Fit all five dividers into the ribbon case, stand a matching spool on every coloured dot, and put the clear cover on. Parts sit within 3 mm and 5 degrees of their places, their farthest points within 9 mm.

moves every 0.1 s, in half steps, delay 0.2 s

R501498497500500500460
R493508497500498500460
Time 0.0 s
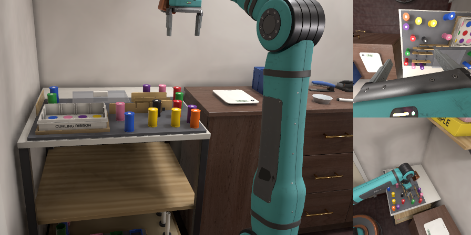C520 R514536564500600500412500452110

R483524500500496500460
R468546503500486500460
R456562503500476500460
R453568503500464500477
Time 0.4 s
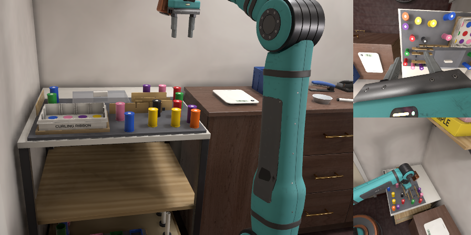C520 R512538564500600500413500450049

R453566503500456500500
R458562502501452502500
R458560502501452502500
R458558502501452502500
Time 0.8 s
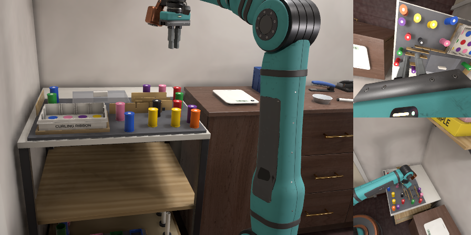C520 R505550565501600500425500434016

R458558502500452500500
R461558503500452500500
R460558501500452500500
R460558501500452500500
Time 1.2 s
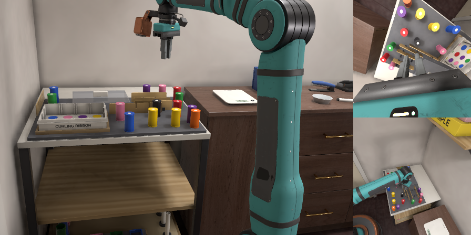C520 R498560566500600500446500416016

R459558504500450500500
R459558504498450501500
R459556504499452503500
R460558501499452503500
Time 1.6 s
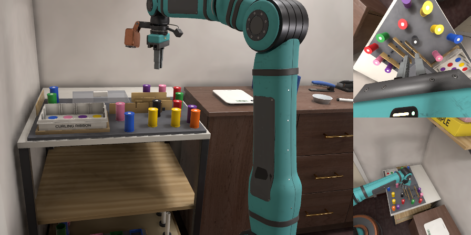C520 R491570567501600500472500404016

R461560503500452500500
R458562502500452500500
R456566503500452500500
R460570501500460500500
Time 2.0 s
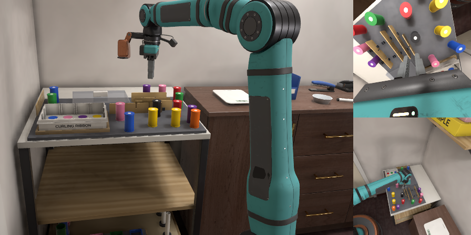C520 R484580567500600500500500400016

R465572502500470500500
R474562501501482502500
R486548500
R493530500
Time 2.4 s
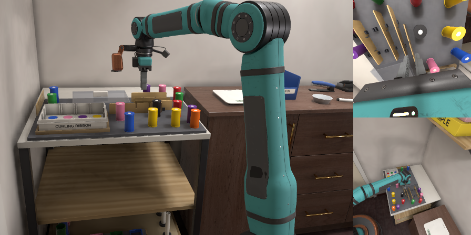C520 R477592568501600500522500402016

hold
R500504500
R502500499
hold
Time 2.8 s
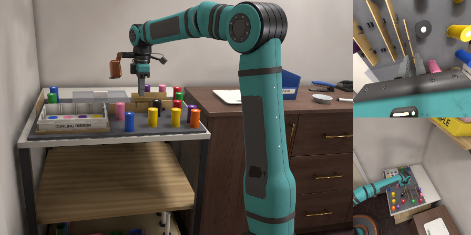C520 R475597568500600500524500403016

hold
hold
hold
R503496498
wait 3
R502500499
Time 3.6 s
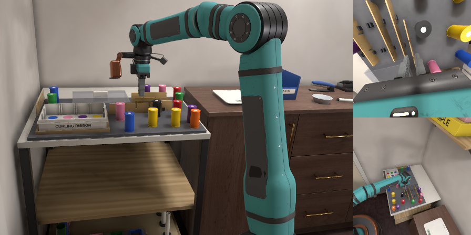C520 R476597568500600500524500403016

R502514499
R502532499
R502552499
R502562499
R502556499
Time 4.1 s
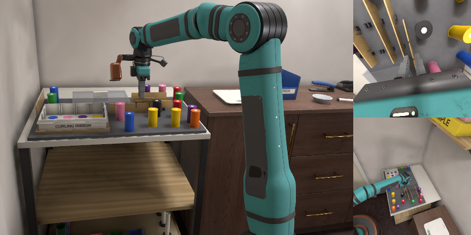C520 R476601568500600500524500403016

R502542499
R502522499
hold
hold
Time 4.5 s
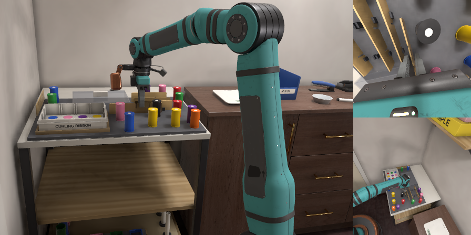C520 R476609568500600500524500403016

hold
R502498499500500500484
hold
hold
hold
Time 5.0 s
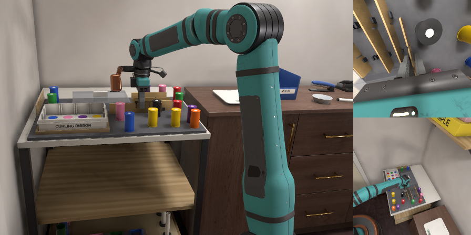C520 R476611568500600500524500403008

R501494497
R501478497
R501456497
R498428497
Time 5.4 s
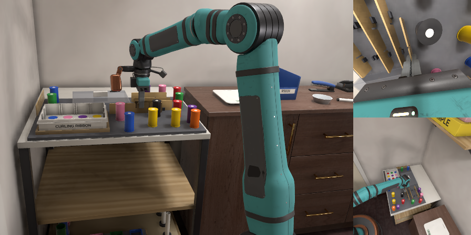C520 R476610568500600500524500403002

R490410492
R463406477
R434416460498500501500
R407436445498500504500
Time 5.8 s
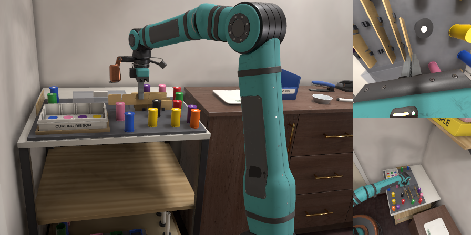C520 R475599568500600500524500403002

R390456435
R382474431499500506500
R381486429499500506500
R379494430497500507500
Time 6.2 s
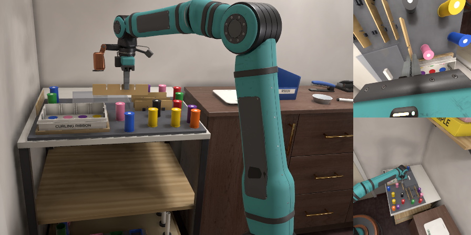C520 R459589559499600500524500403002

R382500431497500507500
R386502433
R397504438499500506500
R413512448
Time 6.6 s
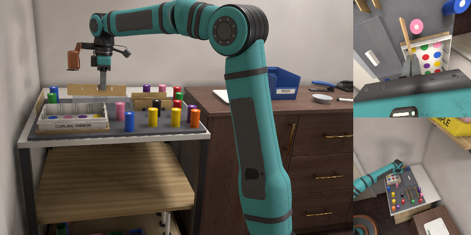C520 R439589548496600499524500403002

R433520459
R457524473
R475524485
R491516494
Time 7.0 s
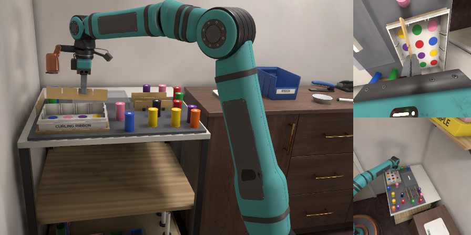C520 R424591540494600498524500403002

R498508497
hold
hold
hold
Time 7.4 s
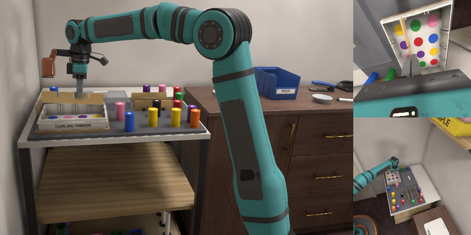C520 R422594539494600498524500403002

R504504499
R504510499
R504514499
R503516501
R504514499
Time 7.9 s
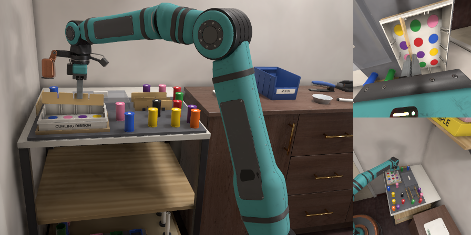C520 R422595539494600498524500403002

R506512501
R506514501502500496500
R503520501502500492500
R501530497502500489500
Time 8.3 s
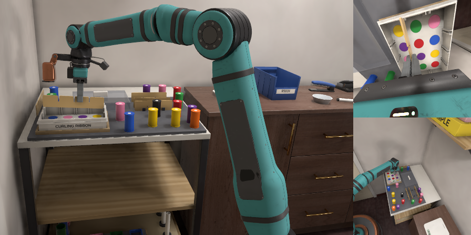C520 R422598539494600498524500403002

R501538497502500492500
R501540497
R502540499501500497500
R502532499
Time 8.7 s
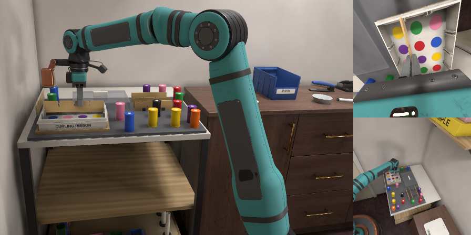C520 R422603539499600499524500403002

R502524499
hold
R503504501
hold
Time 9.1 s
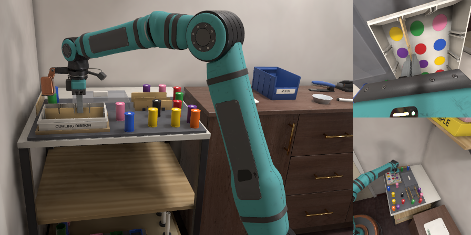C520 R422609539500600500524500403002

hold
R502498499
hold
hold
hold
R502496499
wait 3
R503496501500500500524
hold
hold
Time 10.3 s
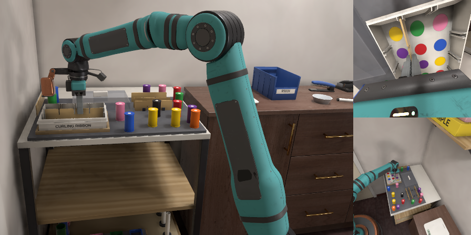C520 R422610539500600500524500403002

hold
R502494499
R502476499
R500454500
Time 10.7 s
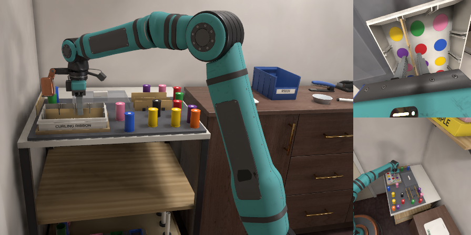C520 R422610539500600500524500403026

R495426506501496502500
R483412514501490502500
R468426527504476502500
R454452539504462502500
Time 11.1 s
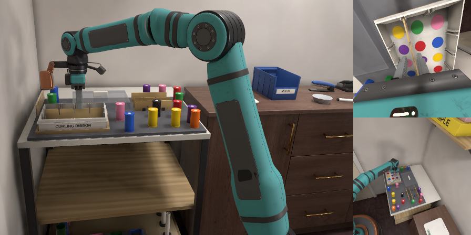C520 R421602540500600500525500403026

R451476541507454503500
R452490540507450503500
R457492537507450503500
R459494535505450504500
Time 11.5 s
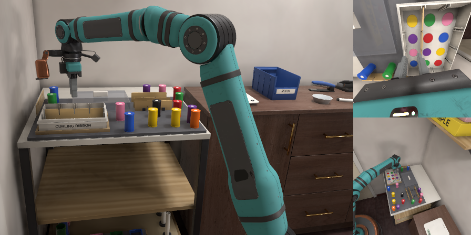C520 R414594546499600502545503411026

R459494535505450504500
R458496534505450507500
R458496534505450507500
R458494534505450507500
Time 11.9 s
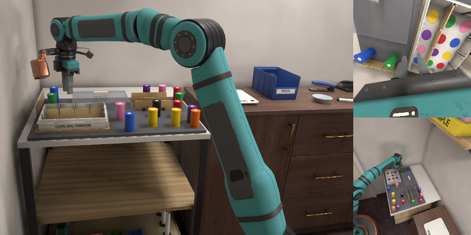C520 R407594552496600504568506427026

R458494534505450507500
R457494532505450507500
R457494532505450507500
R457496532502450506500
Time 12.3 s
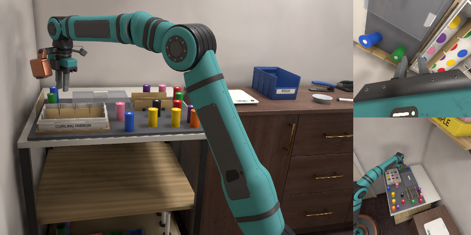C520 R399593558491599505586510450026

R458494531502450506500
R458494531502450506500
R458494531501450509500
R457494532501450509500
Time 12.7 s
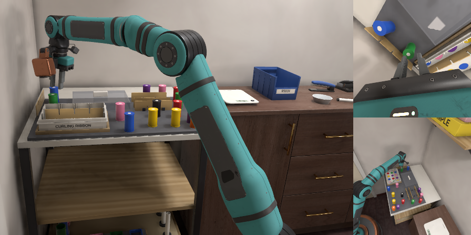C520 R392593563486599503596514477026

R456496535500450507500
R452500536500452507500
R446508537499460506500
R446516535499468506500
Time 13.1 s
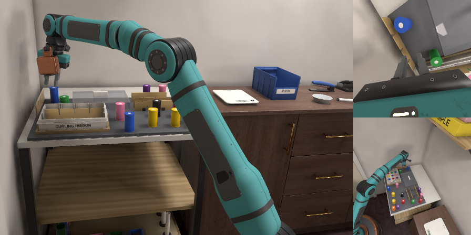C520 R384592569482598499598518506026

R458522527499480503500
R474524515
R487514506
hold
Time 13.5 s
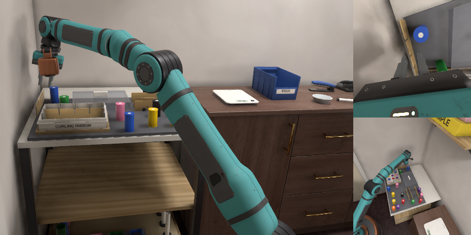C520 R376596575480598495595520523026

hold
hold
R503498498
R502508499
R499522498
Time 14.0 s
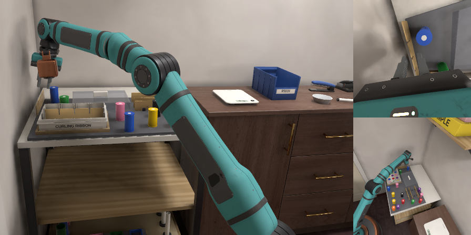C520 R375597575480598495595520523026

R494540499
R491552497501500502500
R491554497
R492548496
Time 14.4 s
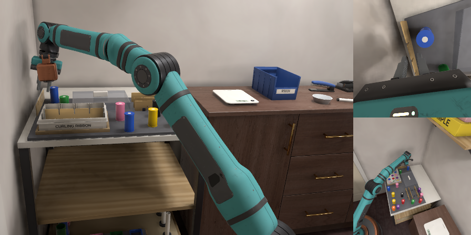C520 R374602575480598495595520523026

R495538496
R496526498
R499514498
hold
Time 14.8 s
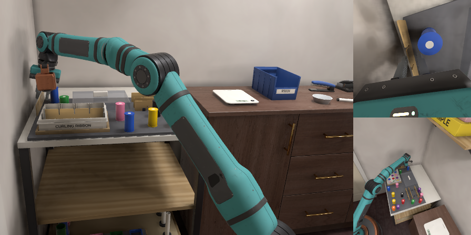C520 R372611575480598495595521523026

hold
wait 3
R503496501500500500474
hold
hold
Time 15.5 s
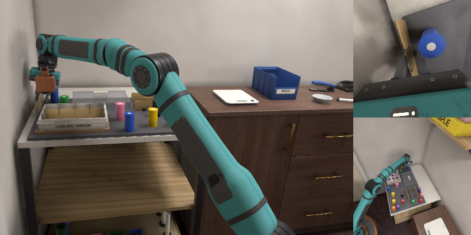C520 R372612575480598495595521523026

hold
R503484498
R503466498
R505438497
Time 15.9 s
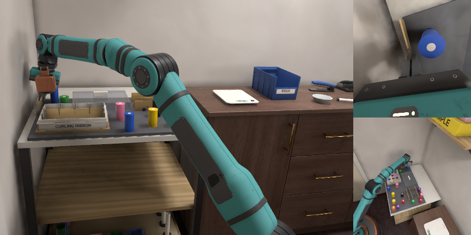C520 R372612575480598495595521523002

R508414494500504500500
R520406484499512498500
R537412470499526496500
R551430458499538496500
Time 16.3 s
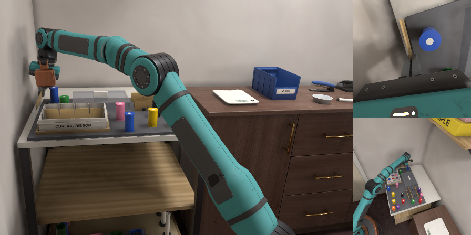C520 R372604575480598495595521523002

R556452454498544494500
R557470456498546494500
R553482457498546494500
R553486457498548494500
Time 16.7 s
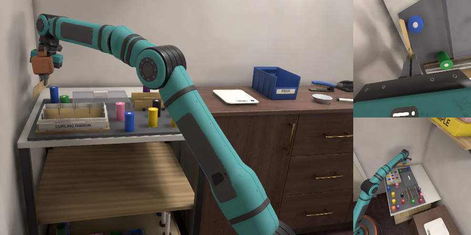C520 R379592569482598498598518505002

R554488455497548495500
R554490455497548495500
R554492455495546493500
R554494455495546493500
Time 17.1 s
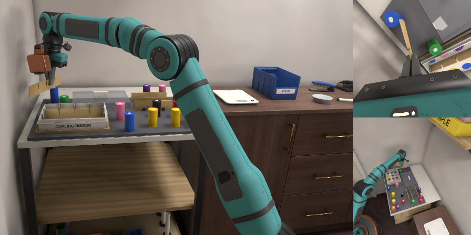C520 R387590561485599502596515478002

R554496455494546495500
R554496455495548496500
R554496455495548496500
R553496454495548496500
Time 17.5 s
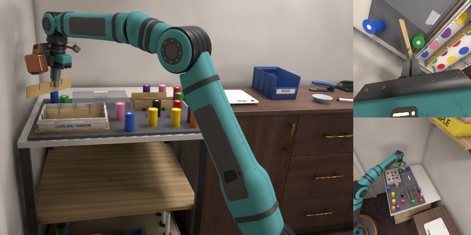C520 R395590554489599503587511453002

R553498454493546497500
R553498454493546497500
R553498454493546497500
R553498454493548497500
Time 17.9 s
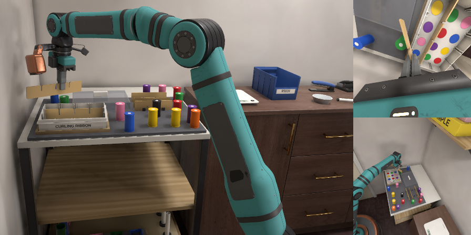C520 R404590547492600502571508430002

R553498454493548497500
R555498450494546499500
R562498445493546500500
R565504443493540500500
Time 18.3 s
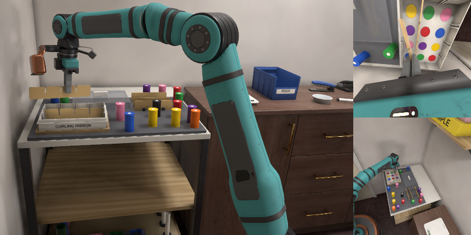C520 R412590539494600501549504413002

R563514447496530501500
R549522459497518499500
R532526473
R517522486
